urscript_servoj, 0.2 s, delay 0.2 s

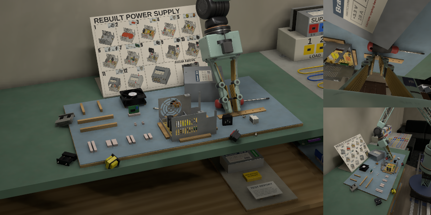R joints -31 43 108 17 57 16, 500 378 41, -50 -2 -87, 4 -100 0, 17. Torso joints 67. Base. Camera -869 1013 816, 85 -24 -46, -29 -96 -3
servoj([-0.5418, 0.7447, 1.8819, 0.2910, 0.9981, 0.2855])
rq_move(231)
set_torso([0.067])
set_base([0.000, 0.000, 0.0000])

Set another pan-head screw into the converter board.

servoj([-0.5438, 0.7473, 1.8817, 0.2863, 0.9983, 0.2833])
rq_move(245)
set_base([0.000, 0.000, 0.0003])
